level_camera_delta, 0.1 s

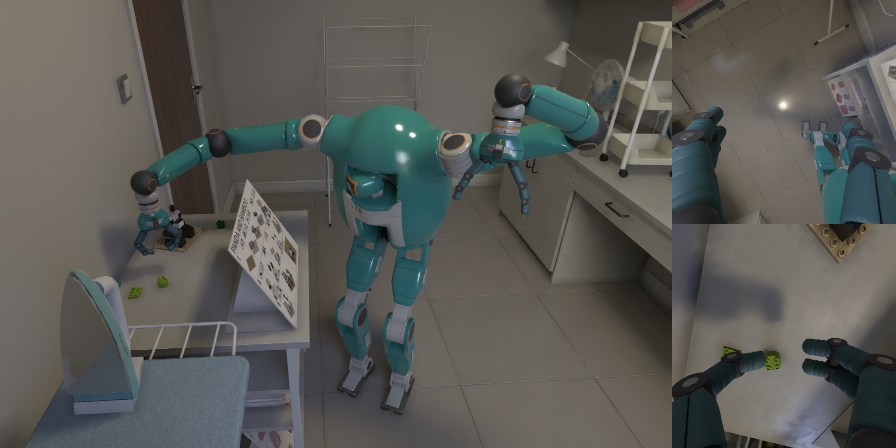R -553 784 1216, 2 100 0, 85 -1 52, 36, tips 0 -27 130, 12 26 131, -12 26 131. L 340 466 923, -10 97 -20, -89 0 46, 126, tips 0 75 145, 12 -74 147, -12 -74 147. Base. Camera 1618, 0 49 87, 100 1 0

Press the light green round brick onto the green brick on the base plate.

R510525455500494501499t500500499i500500500m500500500 L500500500500500500500 B500500500
